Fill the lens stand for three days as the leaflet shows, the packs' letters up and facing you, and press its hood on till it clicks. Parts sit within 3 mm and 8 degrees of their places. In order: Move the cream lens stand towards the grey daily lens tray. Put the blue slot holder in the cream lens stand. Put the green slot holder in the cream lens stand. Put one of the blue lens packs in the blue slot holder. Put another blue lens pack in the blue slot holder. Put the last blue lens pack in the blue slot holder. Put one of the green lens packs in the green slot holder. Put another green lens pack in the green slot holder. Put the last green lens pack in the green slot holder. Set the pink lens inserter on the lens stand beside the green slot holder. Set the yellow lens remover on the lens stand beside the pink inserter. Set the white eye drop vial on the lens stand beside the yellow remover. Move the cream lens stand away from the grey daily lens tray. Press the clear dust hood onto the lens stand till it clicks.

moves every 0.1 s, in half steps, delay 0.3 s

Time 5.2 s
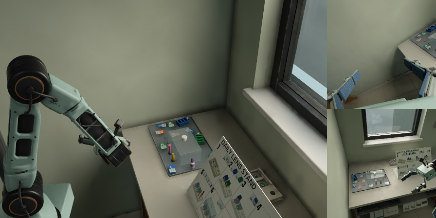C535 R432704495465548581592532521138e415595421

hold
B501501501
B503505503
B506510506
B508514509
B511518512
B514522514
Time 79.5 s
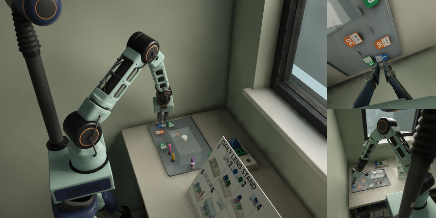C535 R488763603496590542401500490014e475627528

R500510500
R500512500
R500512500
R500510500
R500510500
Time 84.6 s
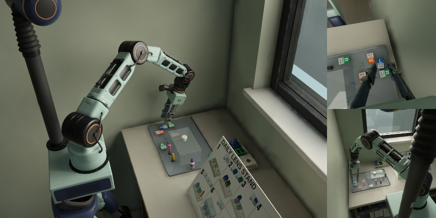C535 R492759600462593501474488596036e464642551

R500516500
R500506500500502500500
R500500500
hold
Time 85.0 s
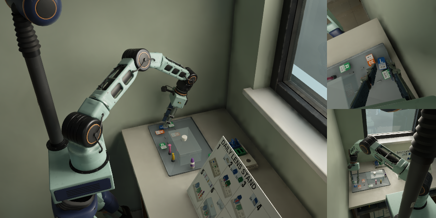C535 R492764600459591495489500599036e465652555

hold
hold
R500512500e497510507
R500524503
R499522502
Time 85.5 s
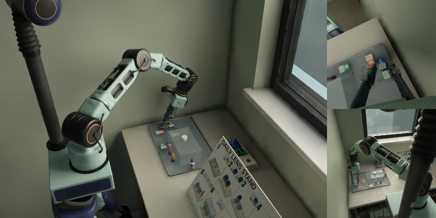C535 R492764600459591496490500599036e466653555

R500514500
hold
hold
R500500500500500500487
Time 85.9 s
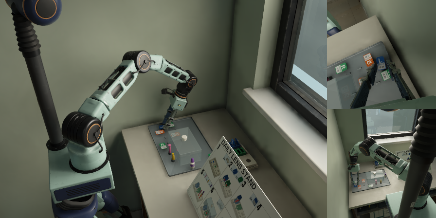C535 R492768600459591496490500599036e466655556

hold
R500500500
hold
hold
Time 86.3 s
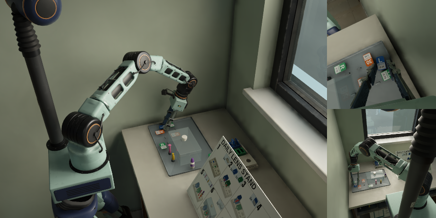C535 R492769600459591496490500599034e466656556

R500500500500500500495
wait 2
R500490500
R498480499
R489474491500496500500
R475478480500492500500
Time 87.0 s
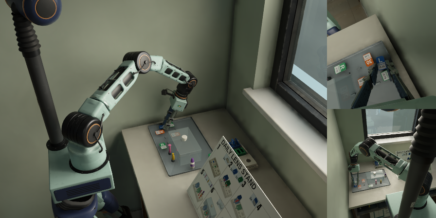C535 R492769600459591496490500599028e466656556

R455482464500484500500
R435486447500476500500
R425494440499472502500
R422504437497470500500
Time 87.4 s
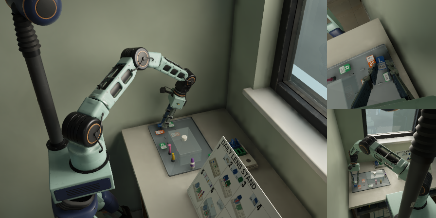C535 R490764598459591495487499599028e463650555

R432514445497474500500
R447518457499480502500e472484503
R464522471499486502500
R480524484500492500500
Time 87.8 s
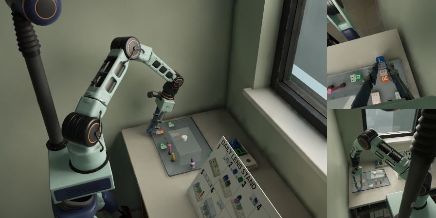C535 R474763585461591488467499595028e455637553

R491520492
R497514497
hold
R502502501500500500510
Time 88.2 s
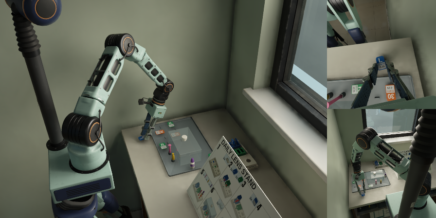C535 R466768578463591483457499590028e451636554

R502500501500500500507
R500500500
hold
hold
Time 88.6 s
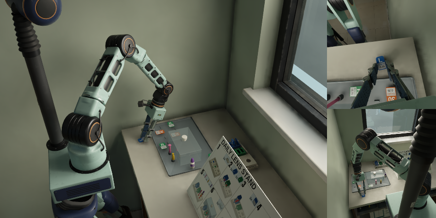C535 R466770578463591483457499590031e451637554

hold
R500488500
R500478500
R497480497503500493500
R494486498508500481500
R491492495513500472500
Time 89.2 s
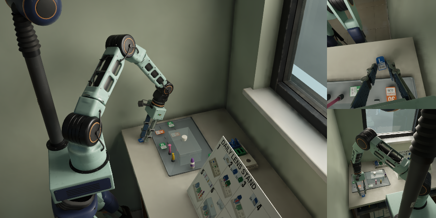C535 R466769578462591483457499590035e451636554

R489494494516500464500
R487498494518500458500
R484498495521500452500
R485500493522500451500
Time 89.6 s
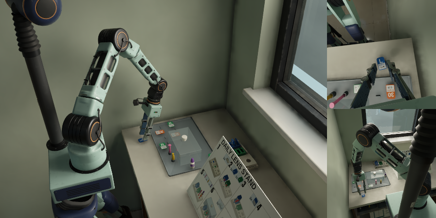C535 R464765577474596489457499590035e444627551

R488500493522500451500
R487500494519500454500
R487502494520500457500
R489504494517500463500
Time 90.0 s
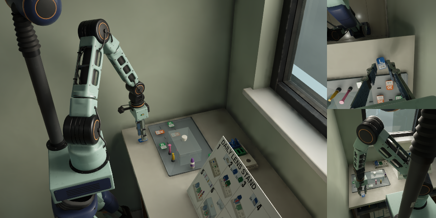C535 R461765576508600505457499590035e428617545

R494504495512500469500
R494506498509500476500
R496508499507500485500
R498506499503500493500
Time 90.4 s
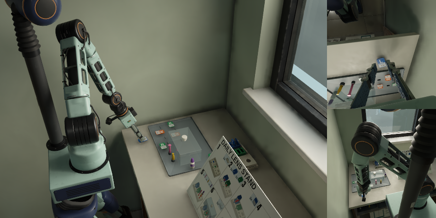C535 R458765575538590519457499590035e406619547

hold
hold
R500508500500498500500
R499516502500496500500
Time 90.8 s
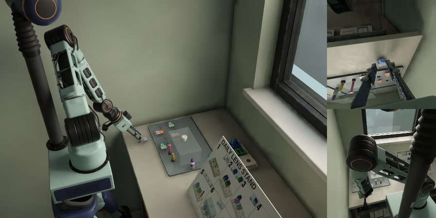C535 R457766574549584524457499590035e395625549

R499516502
R500512500
hold
hold
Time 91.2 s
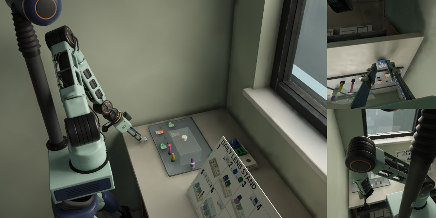C535 R457768574549584525456500590035e396626550

R500500500
R500500500500500500485
hold
hold
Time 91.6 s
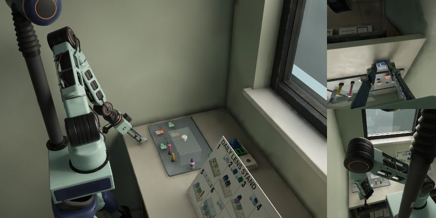C535 R457770574549584525455499589035e397627551

hold
hold
R500500500500500500492
hold
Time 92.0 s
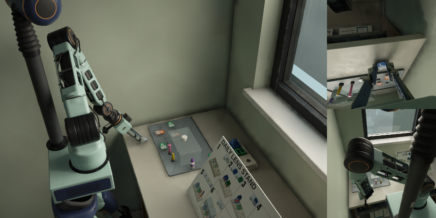C535 R457770574549584525455500589028e397628551

hold
R500490500
R500480500
R506468499502502501500
R514458501504506501500
R536448500509518502500
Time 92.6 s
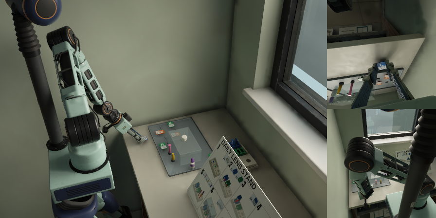C535 R457768574549584525455499589028e397627551

R558442501516528503500
R580444500525538504500
R595450500532548505500
R601458499536552506500
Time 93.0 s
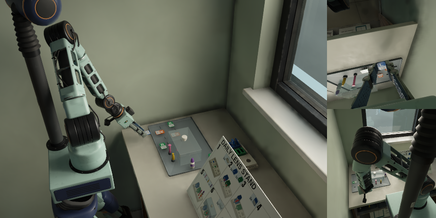C535 R463758574550583525464494593028e398619544

R599466495536554506500
R596472493538554507500
R594476491541554507500
R593480490543554507500
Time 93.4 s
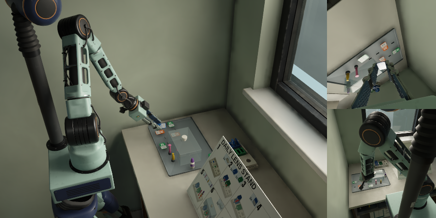C535 R484748574555580526500470595028e414611539

R591484489545554508500
R585488487545552508500
R584490485545550508500
R581492483545550508500
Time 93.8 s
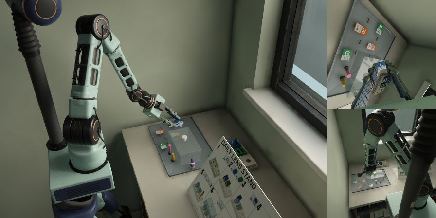C535 R505743572561575526540443572028e432609536

R578494483548550508500
R576496482549552509500
R573500479549550509500e560516474
R570502477552548509500e562518471
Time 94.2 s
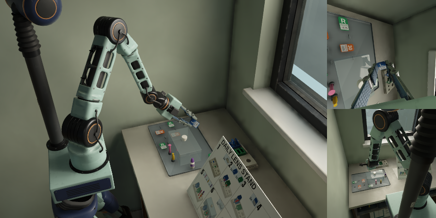C535 R524741569566571526564429529028e448610531

R569504476553548507500
R564506475552548509500
R560510474554546510500
R558514470555546508500
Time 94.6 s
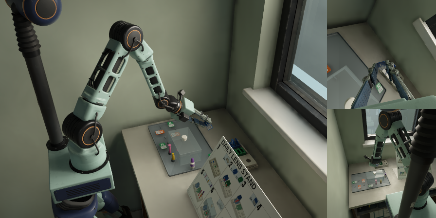C535 R540741564571565526570434475028e462614525

R556518468556544507500
R545522470553540507500
R537524470551536507500
R527528473543530507500
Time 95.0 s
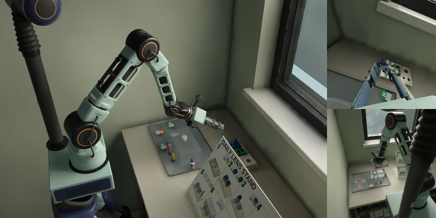C535 R554743558576560526556459428028e476619516

R519532477533524506500e549544449
R510532485520514504500e544546448
R505528491512508502500e535540456
R503516497
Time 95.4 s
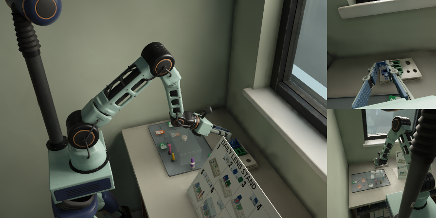C535 R561749552579555526536492407028e488628506

R501506498503500500500
hold
R498500499
hold
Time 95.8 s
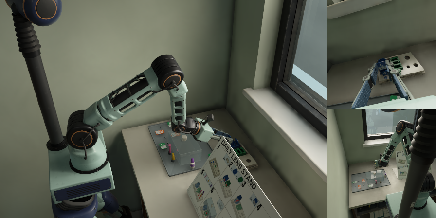C535 R563754550580554526531500405028e496636498

R500504500
R500508500
R500510500
R500510500
R500508500
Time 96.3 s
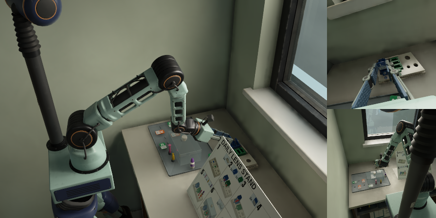C535 R562754550580554526531500405028e496636497

R500508500
R500510500
R499512502
R500510500
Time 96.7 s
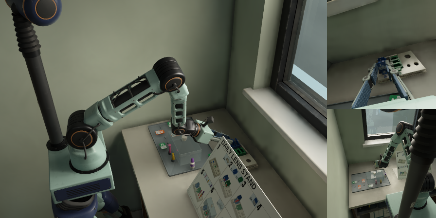C535 R562756550580554526531500405028e497638497

R500508500e508510491
R500508500e511514483
R500510500e511514483
R500510500e508512491
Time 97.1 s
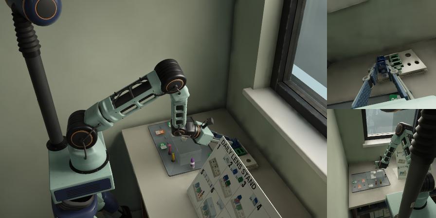C535 R562758550580554526531500405028e498640498

R500508500e504508495
Re501504498
R500502500500500500510
R500502500499500502505
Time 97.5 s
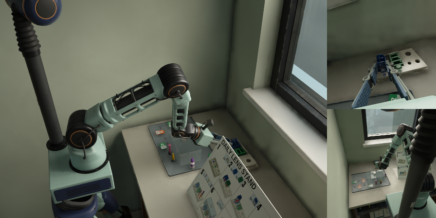C535 R562760550580554526531500405028e500643495

hold
hold
hold
hold
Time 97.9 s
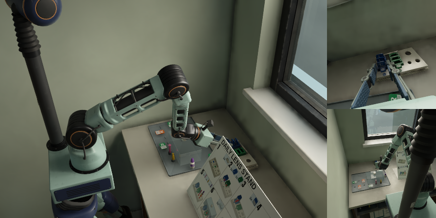C535 R562761550580554526531500405038e501644495

hold
hold
R500488500
R500476500
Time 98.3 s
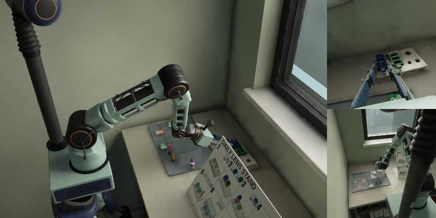C535 R562761550580554526531500405033e501644495

R498468499
R497466497
R489480488497506507500
R476500476493512518515
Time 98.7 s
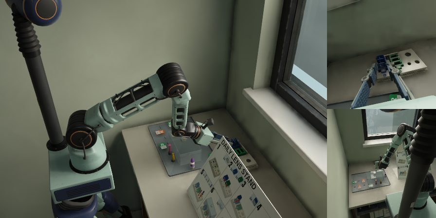C535 R562758550580554526531500405033e499641495

R457518468493518525500
R443528462492520532521
R440532467493518531500
R445530476497516526500
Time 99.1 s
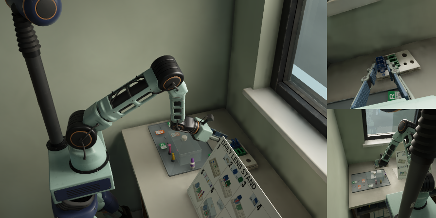C535 R560754547577560521527499404033e495634494

R460528486498512519500
R475524490498508512500
R488516496499504507500
R496506499
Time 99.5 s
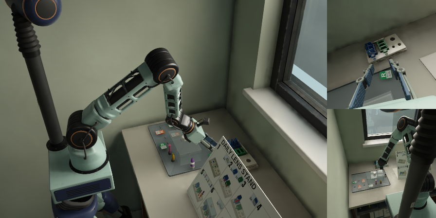C535 R547761540565576509514500401054e491629497

hold
hold
R500512500
R502524501
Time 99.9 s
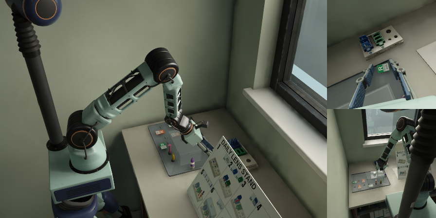C535 R544764539560579506510500401054e492630498

R502522501
R500514500
hold
hold
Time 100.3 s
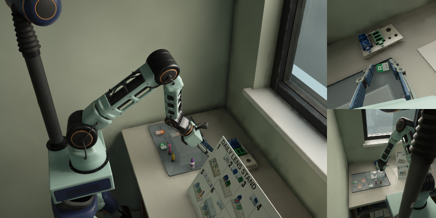C535 R544767539560579506510500401054e493632498

hold
R500500500500500500486
hold
hold
hold
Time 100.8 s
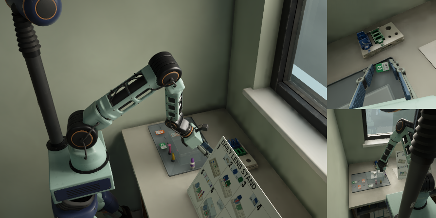C535 R544768539560579506510500401054e494634498

hold
hold
hold
hold
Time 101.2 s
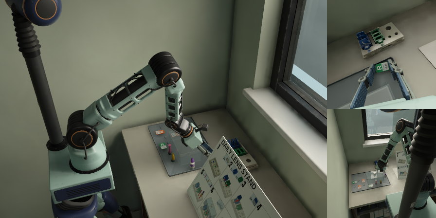C535 R544768539560579506510500401045e494634498

R500490500
R500478500
R502464504500498500500
R505454509500494500500
R515442530500482500500
R525440551500468500500
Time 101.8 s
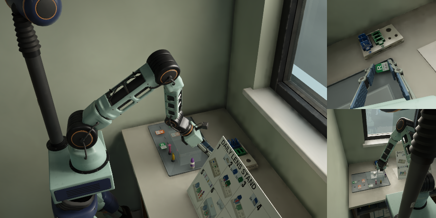C535 R544765539561579506511500401045e493631498

R539456575500452500500
R547484592502440501500
R545516593502440501500
R538540580501448498500
